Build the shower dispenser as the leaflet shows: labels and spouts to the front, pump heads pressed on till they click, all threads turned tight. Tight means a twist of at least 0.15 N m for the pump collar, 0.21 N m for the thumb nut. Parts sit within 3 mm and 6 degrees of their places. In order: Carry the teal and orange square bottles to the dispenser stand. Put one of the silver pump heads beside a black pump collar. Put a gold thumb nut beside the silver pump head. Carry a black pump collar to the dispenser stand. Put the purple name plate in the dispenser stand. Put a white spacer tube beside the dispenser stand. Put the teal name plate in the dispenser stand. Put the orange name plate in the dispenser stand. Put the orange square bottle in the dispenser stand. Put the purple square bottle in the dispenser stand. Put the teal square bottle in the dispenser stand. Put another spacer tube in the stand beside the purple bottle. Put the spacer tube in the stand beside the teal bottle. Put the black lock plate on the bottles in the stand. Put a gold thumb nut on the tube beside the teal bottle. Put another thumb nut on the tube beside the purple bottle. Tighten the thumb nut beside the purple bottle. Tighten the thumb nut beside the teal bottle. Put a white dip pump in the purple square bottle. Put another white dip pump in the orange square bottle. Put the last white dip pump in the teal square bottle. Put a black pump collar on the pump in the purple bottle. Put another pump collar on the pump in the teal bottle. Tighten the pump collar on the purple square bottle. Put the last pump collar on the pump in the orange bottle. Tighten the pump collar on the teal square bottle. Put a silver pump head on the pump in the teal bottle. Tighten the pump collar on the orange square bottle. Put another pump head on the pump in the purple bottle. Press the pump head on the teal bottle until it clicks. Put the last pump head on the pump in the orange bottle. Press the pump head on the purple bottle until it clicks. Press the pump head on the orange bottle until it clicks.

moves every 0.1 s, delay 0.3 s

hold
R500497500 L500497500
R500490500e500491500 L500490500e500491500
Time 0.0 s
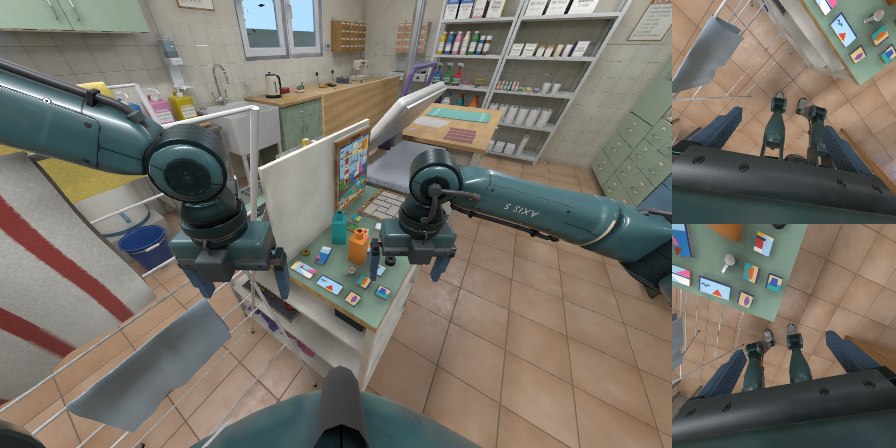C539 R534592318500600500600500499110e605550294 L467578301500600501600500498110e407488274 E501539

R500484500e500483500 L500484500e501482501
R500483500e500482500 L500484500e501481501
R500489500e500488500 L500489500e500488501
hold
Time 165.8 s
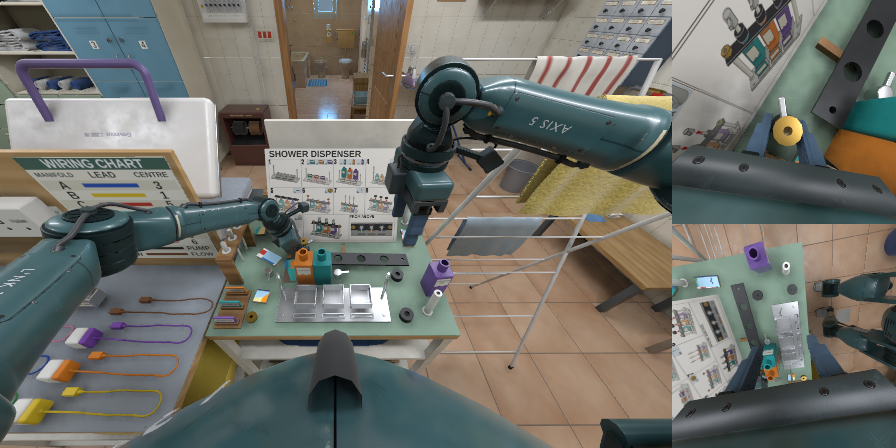C544 R531573321500600500509500400062e603531297 L478640366540591514534500406033e416561302 E500544

R501501502501499500470 L499497500
R505506510503495499500 L492483498e488487498
R509513518506490499500 L486466495499499500519e479476497
R512516524509486498500 L487458495496493501500e482470498
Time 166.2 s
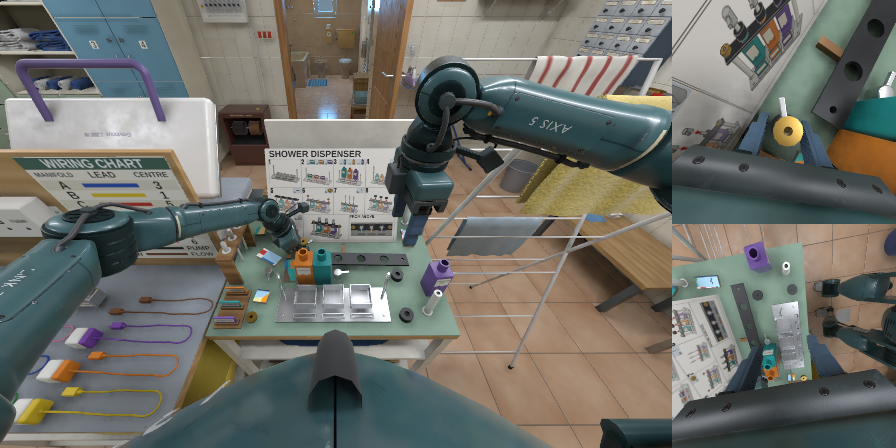C544 R531573321500600500509500400062e603531297 L478640366540591514534500406043e416561302 E500544

R513517527510485497500 L492458494493487503500
R514518528510485497500 L493460491491484504500
R514519527510485496500 L489464485491483504500
R513518527510485495500 L484470477492482504500
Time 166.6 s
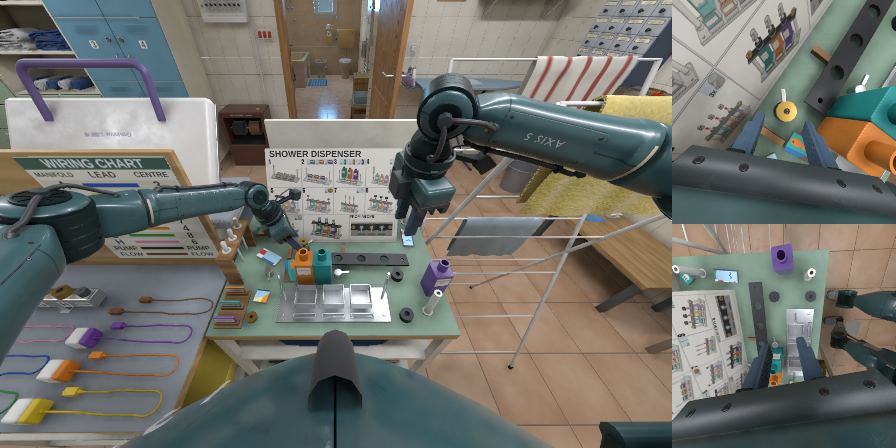C544 R535579329501599511525510404032e605534296 L473626364538592514541497409057e409552301 E500544

R512517527510485495500 L480477471492482505500e480475487
R513517527509486495500 L478487467492483505500e480479485
R514517528509486494500 L477494465493483504500
R513517528509486493500 L475501463493482504500
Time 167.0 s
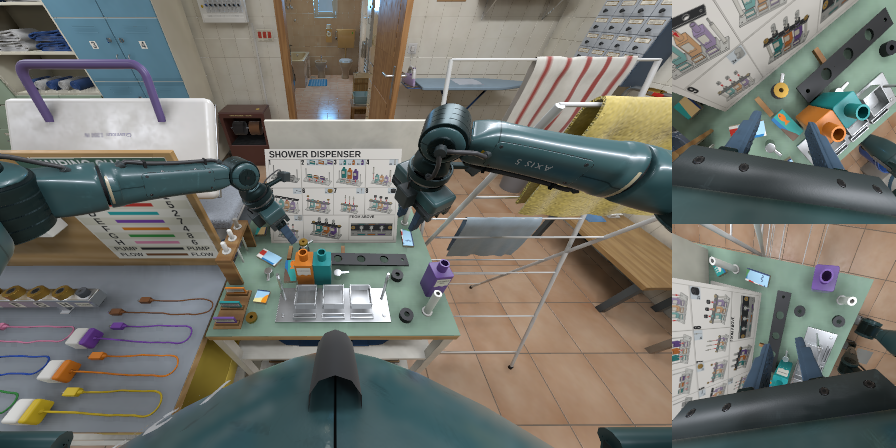C544 R541587341503597525547521414032e607537294 L468612356529595511564489423062e403541299 E500544

R512517527509486493500 L475505463493482505500
R513517526510486492500 L476509464494482506500
R514517527510486492500e502503498 L477511465495482506500
R514517527509487491500 L477513465495482505500
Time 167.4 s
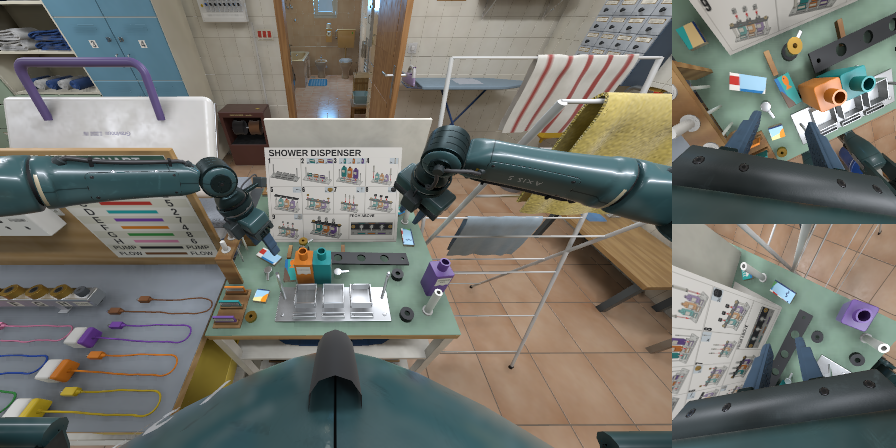C544 R547594353505592539567526430032e609540293 L457609340520598507582487444062e393533291 E500544

R513516527509487491500 L476514465495482505500
R512517526509487491500 L476515465496482506500
R513517527509488490500 L478515466497482506500
R514517526508488489500 L479515468497483506500
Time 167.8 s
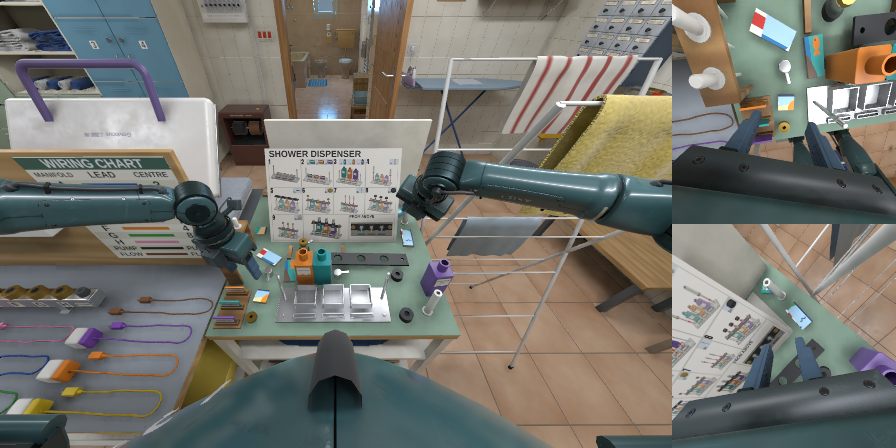C544 R552602365507585552583525449032e610543292 L447615325510599504595491470062e385533283 E500544

R513516526509488489500 L482513473497486505500e488510483
R513516526509489489500 L490508484498492503500
R513516526508490488500 L497503494499497501500
R512515524508491489500
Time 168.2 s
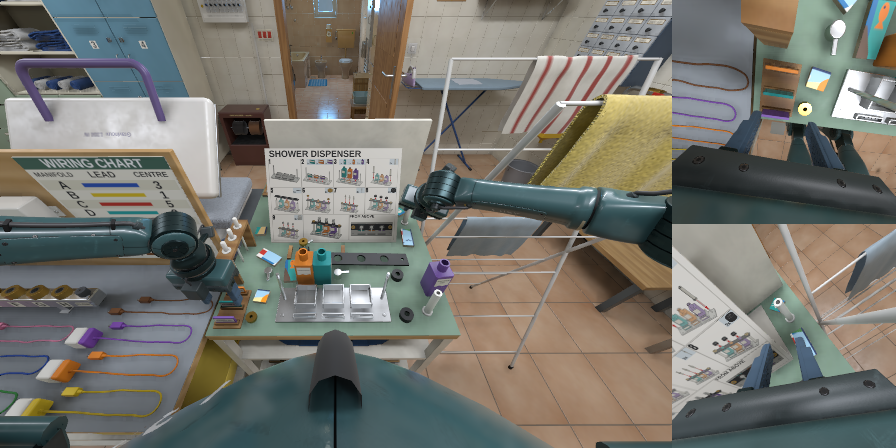C544 R558609377508576564594516469032e609547293 L437621310501600501600499495062e379536274 E500544

R510513520507492490500
R506507512504495494500
hold
hold
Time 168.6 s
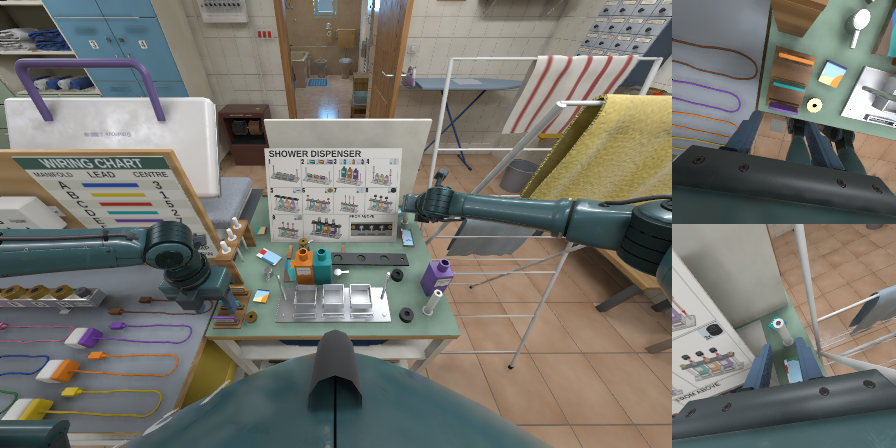C544 R563616388509566574599503485032e606551294 L436623308500600499600500501062e377538271 E500544

hold
hold
R500500500
R500500501
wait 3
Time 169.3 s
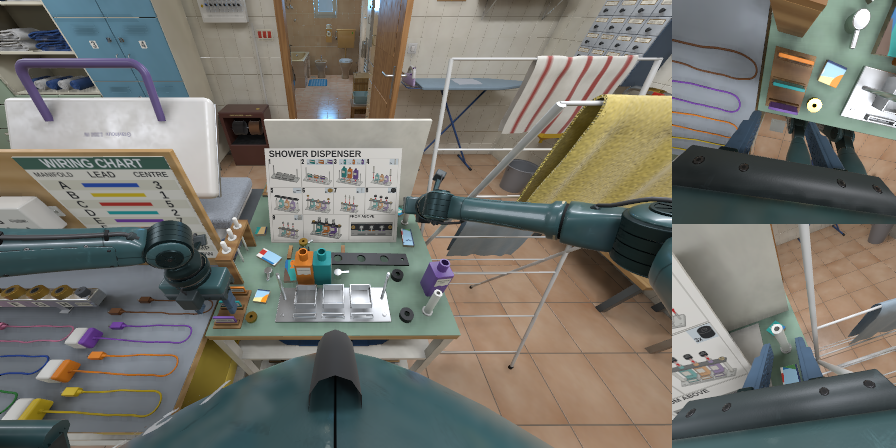C544 R564617390509564576599500488032e605552295 L436623308500600499600500500062e377538272 E500544

R496505507 L499514501
R494511514 L499528502
R496515518 L499532501
R500516519 L500528500
R503515518 L500516500
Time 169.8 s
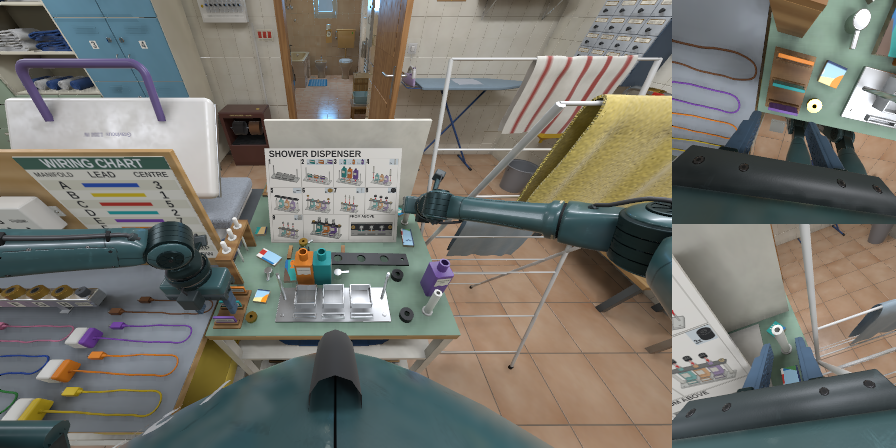C544 R563618391509564576599500488032e603553296 L435625308500600499600500500062e378539273 E500544

R503514516 L500505500
R501508510
hold
L500500500501500500500
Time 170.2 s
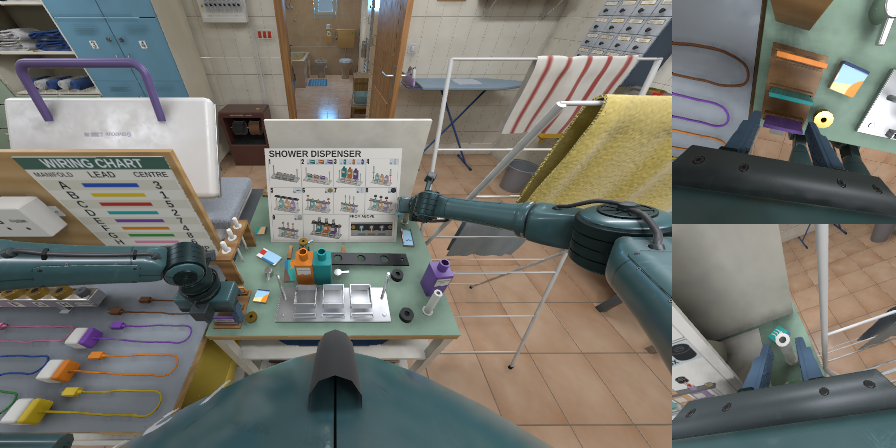C544 R563625399509564576599500488032e595557300 L435636308500600499600500500062e380543276 E500544

L500500500501500500484
hold
hold
hold
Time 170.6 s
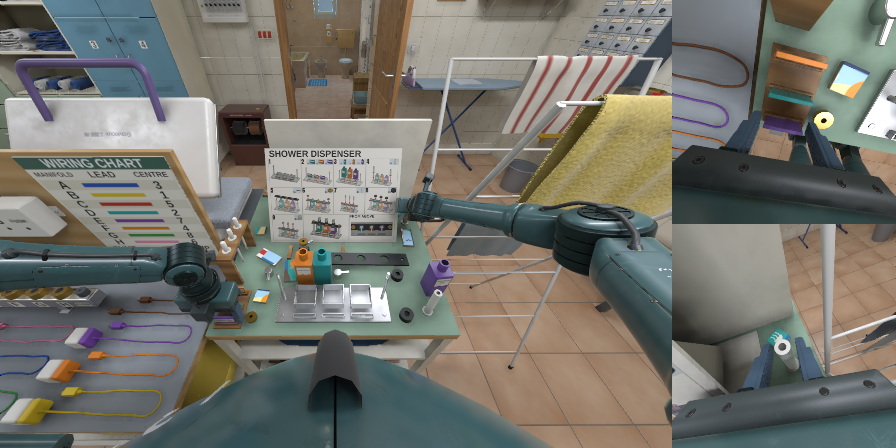C544 R563627402509564576599500488032e593559301 L435636308500600500600500500062e380543275 E500544

hold
hold
R500500500500500500481 L500500500500500500496
hold
hold
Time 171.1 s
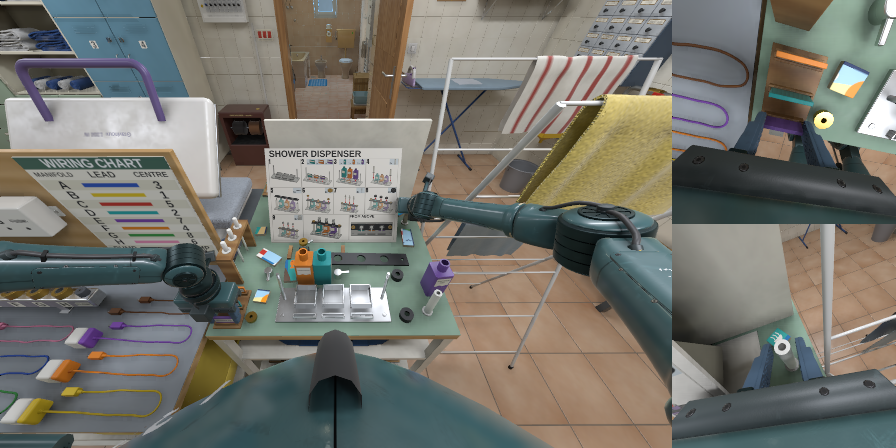C544 R563627402509564576599500488032e593559301 L435636308500600500600500500049e380543275 E500544

hold
hold
hold
R500500500500500500495
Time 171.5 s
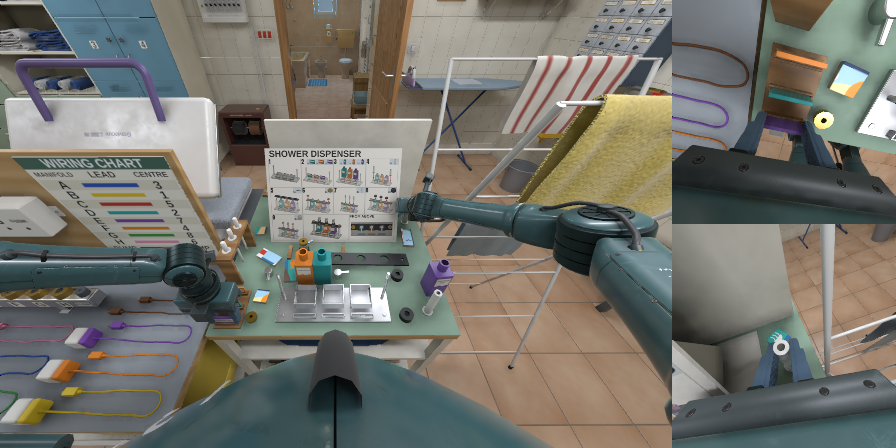C544 R563627402509564576599500488017e593559301 L435636308500600500600500500049e380543275 E500544

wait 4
L500493500
L502485500
L514478501e503490506
L528475502e512490517
L540480503e521493528
L547488503e529497535
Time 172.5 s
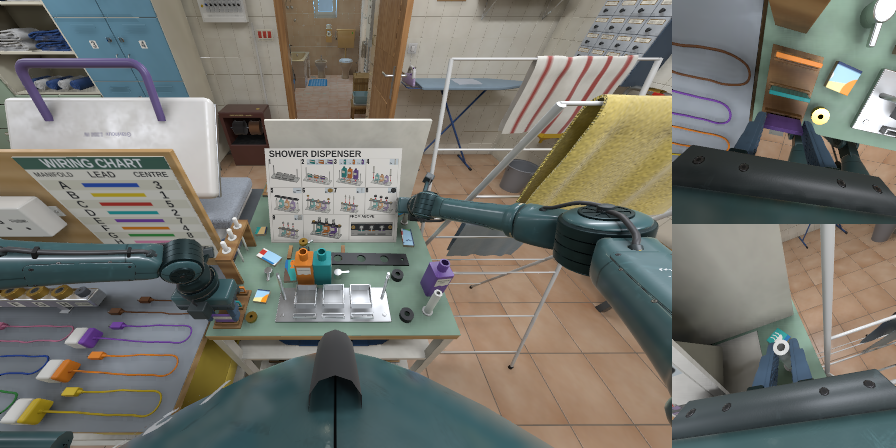C544 R563627402509564576599500488017e593558301 L436633308500600500600500500049e379542275 E500544

L551493503e534498537
L552496503
L551498503
L551499504
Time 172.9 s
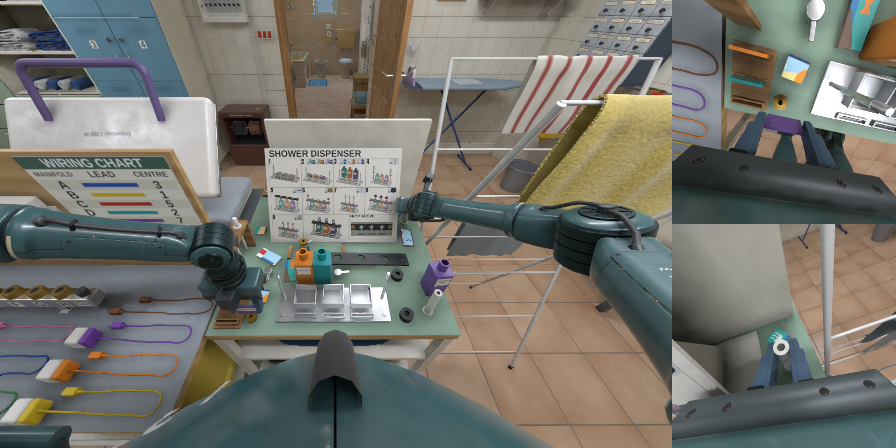C544 R563627402509564576599500488017e593558301 L454624309499600500600501500049e387539286 E500544

L552500503e546505526
L552501503e546505522
L552502503e546507518
L551503503e546508514
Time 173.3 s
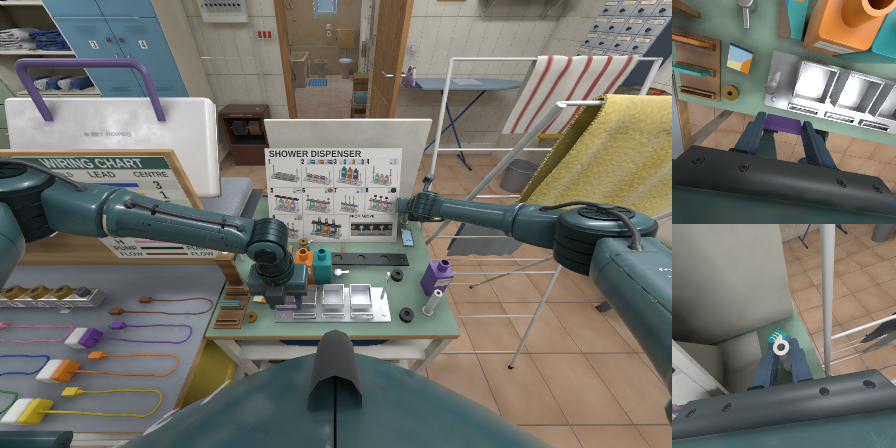C544 R563627402509564576599500488017e593558301 L477624311499600500600501500049e405541300 E500544

L551502503e548507511
L550502503e547507507
L547503503e542509503
L540502503e538506501
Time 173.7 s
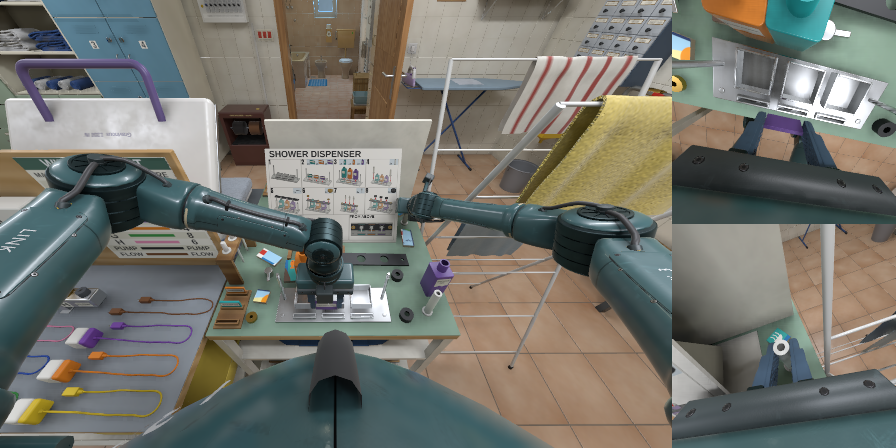C544 R563627402509564576599500488017e593559301 L499625312499600499600501500049e427544308 E500544

L524502501
L508500501
hold
hold
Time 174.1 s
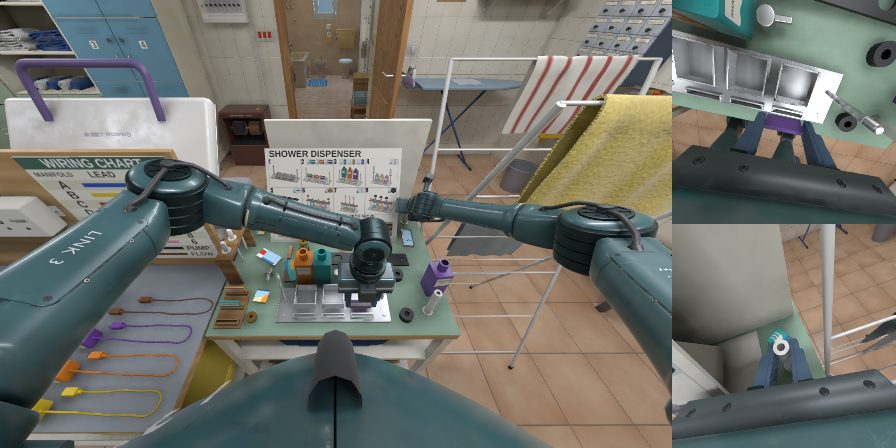C544 R563627402509564576599500488017e593559301 L517625313499600499600501500049e446547310 E500544

hold
hold
hold
L499501500
hold
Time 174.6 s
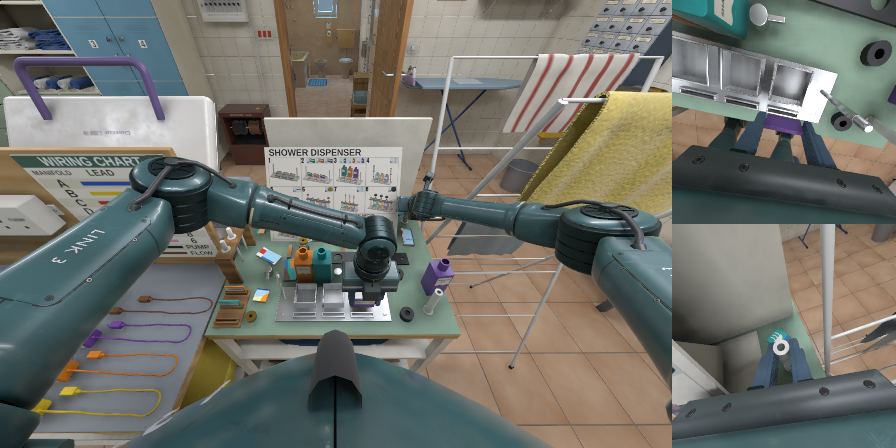C544 R563626402509564576599500488017e593558301 L519624313500600500600500500049e448546310 E500544

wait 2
L499509498
L499518495
L499517496
L500511499
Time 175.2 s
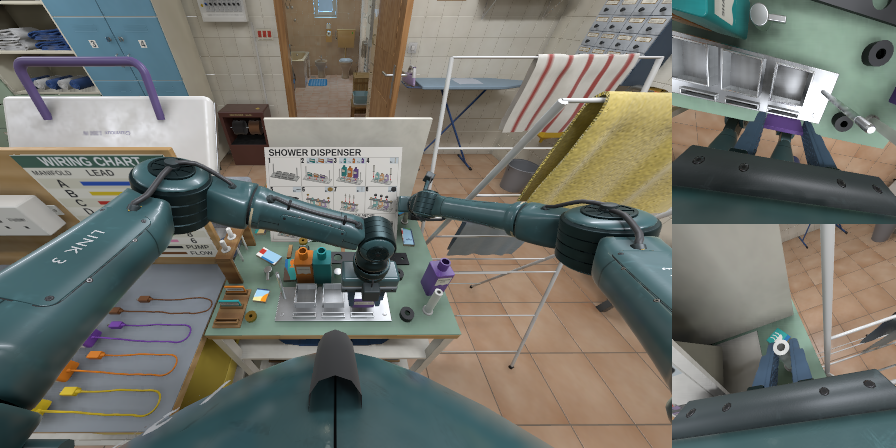C544 R563626402509564576599500488017e593558301 L519625313500600500600500500049e448546310 E500544

L500511500
L500513500
L500510500
hold
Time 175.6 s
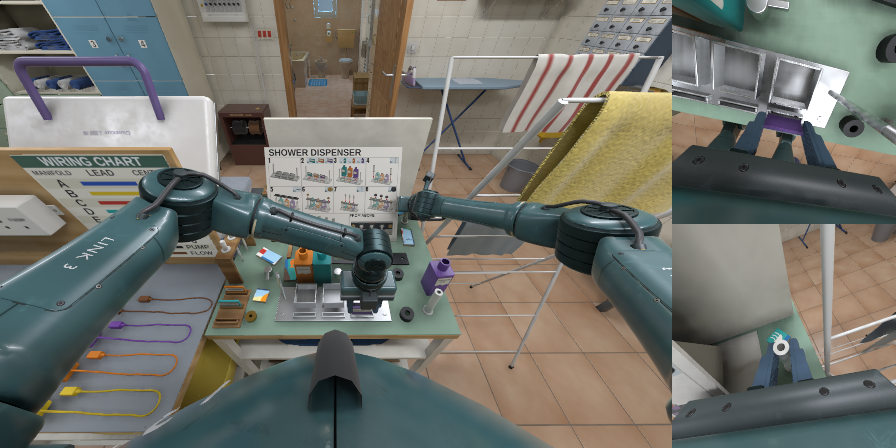C544 R563626402509564576599500488017e593558301 L518631312500600500600500500049e448550310 E500544

L500501500
hold
L500501500500500500510
L500501500500500500508
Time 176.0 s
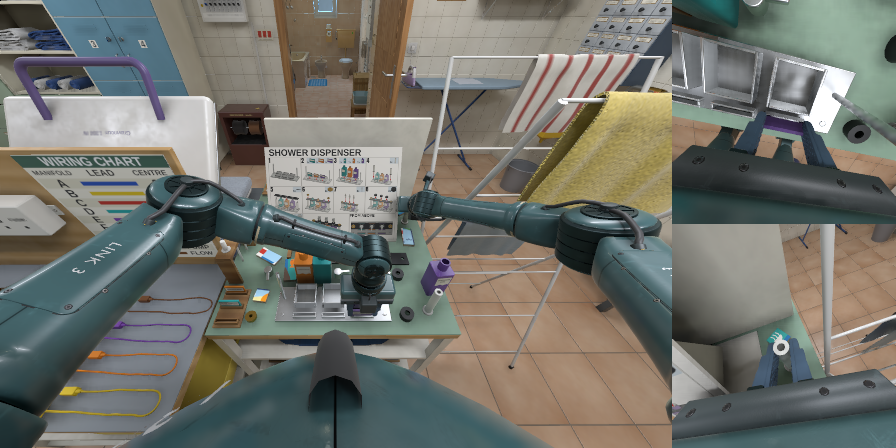C544 R563626402509564576599500488017e593558301 L518635312500600500600500500049e449553310 E500544

hold
hold
L500498500
L500489500
L498479501500500500505
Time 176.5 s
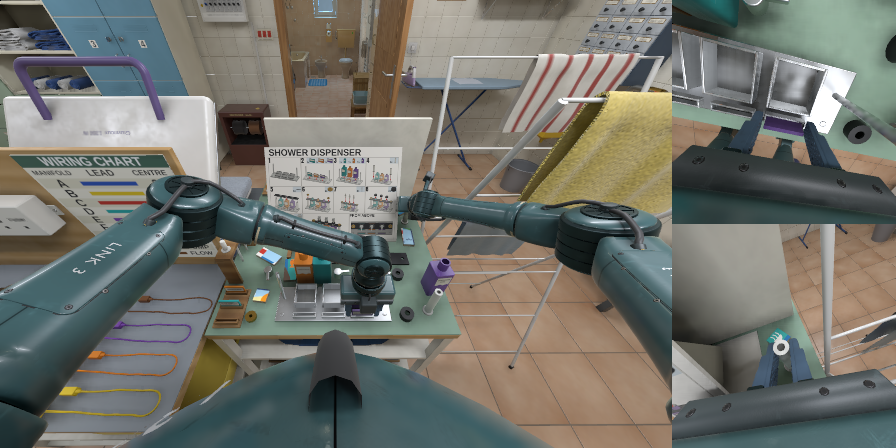C544 R563626402509564576599500488017e593558301 L518635312500600500600500500057e449553310 E500544

L486474501e484479503
L473473502e472477502
L461480503
L453487504
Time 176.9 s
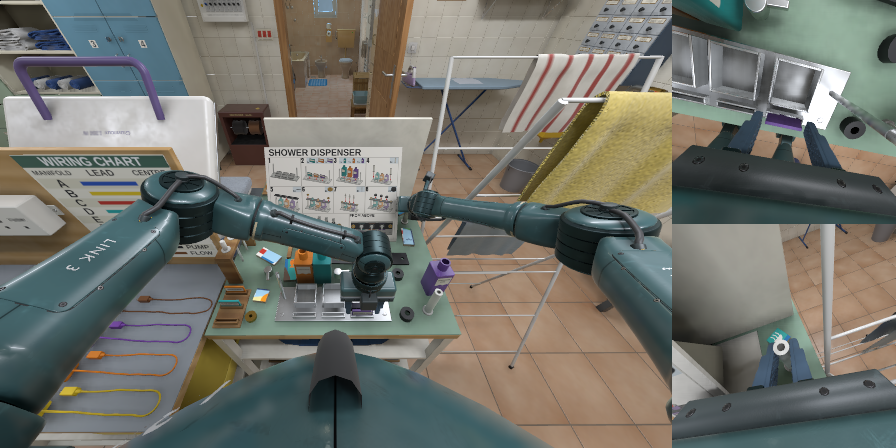C544 R563626402509564576599500488017e593558301 L518630312500600500600500500062e448550310 E500544

L449493503
L448496504500500500500
L448498503e454490484
L449499503
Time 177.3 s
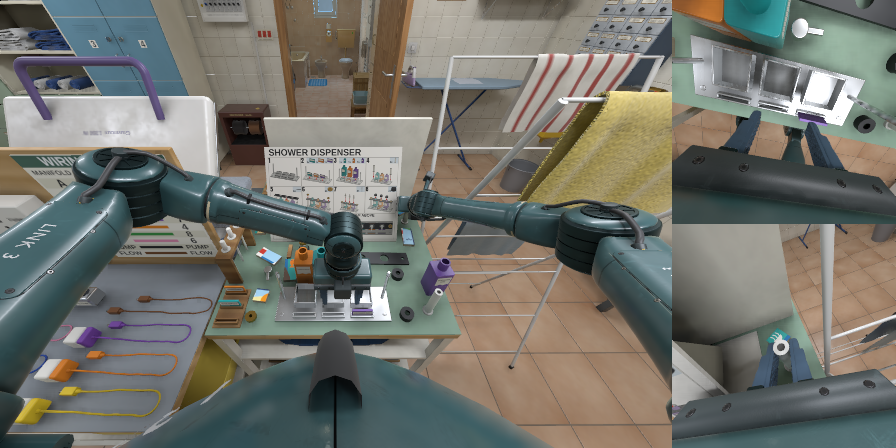C544 R563626402509564576599500488017e593558301 L502621313500600500600500500062e431542310 E500544

L449500504
L448502504
L448502504
L449502503
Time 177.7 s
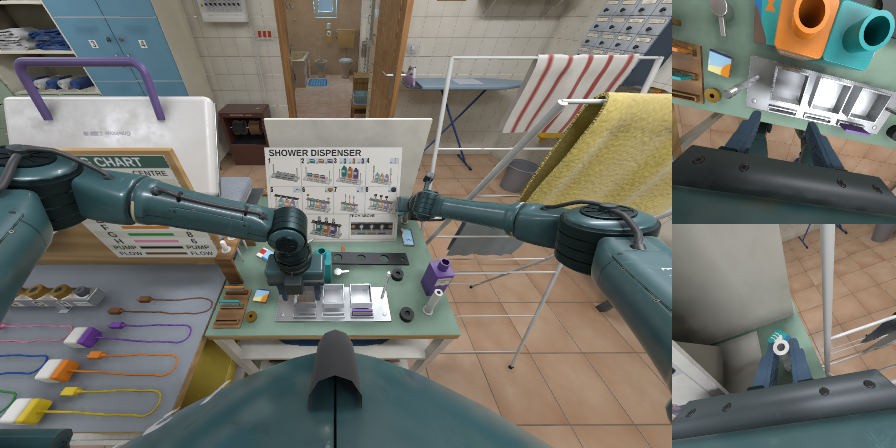C544 R563626402509564576599500488017e593558301 L480620314500600500600500500062e410539303 E500544

L449502503e467496469
L450503503
L454503503
L460502503
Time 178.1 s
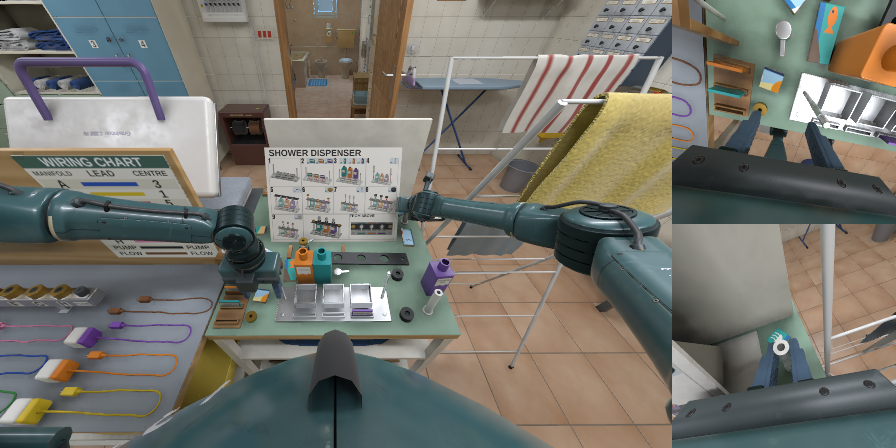C544 R563626402509564576599500488017e593558301 L457621316500600500600500500062e392539290 E500544

L476501502
L492501501
hold
hold
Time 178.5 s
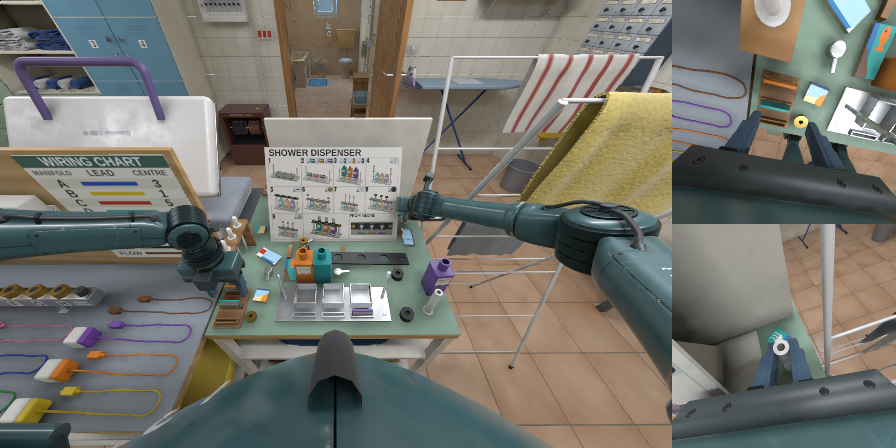C544 R563626402509564576599500488017e593558301 L437622318501600500600499500062e381538277 E500544

hold
hold
hold
hold
hold
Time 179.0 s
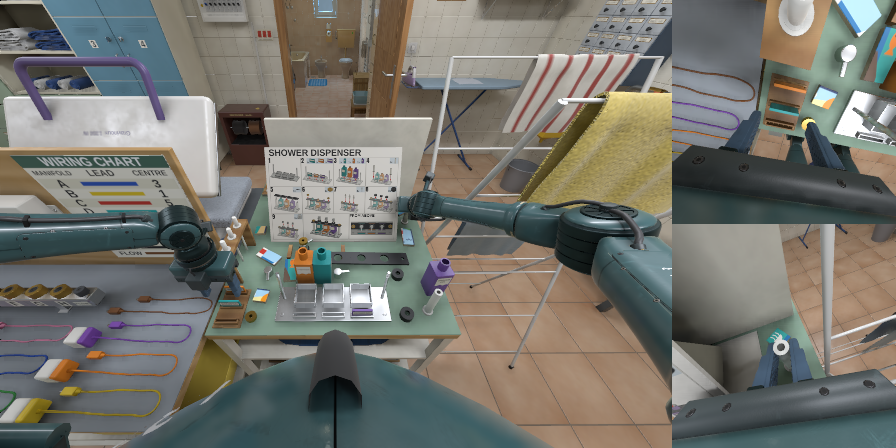C544 R563626402509564576599500488017e593558301 L435622318500600500600500500062e380538276 E500544

L501513501
L502526502
L501530501e508509511
L500527500500500500500
L500516500
hold
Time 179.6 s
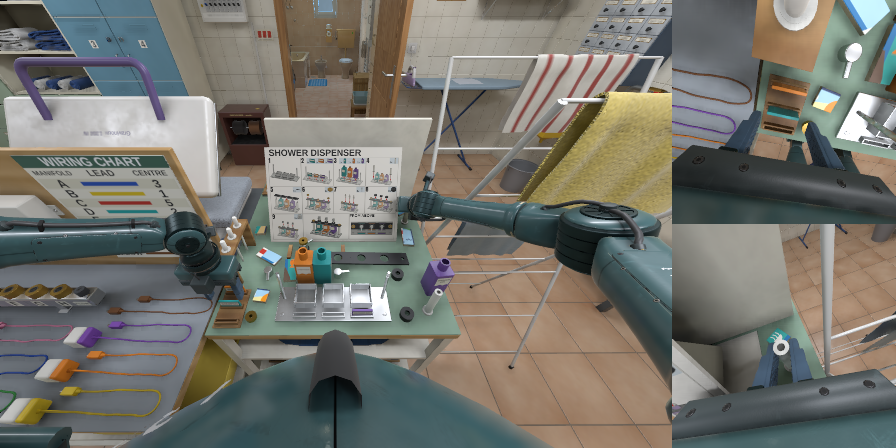C544 R563626402509564576599500488017e593558301 L436626318500600500600500500062e381541278 E500544

L500500500
L500500500500500500483
hold
hold
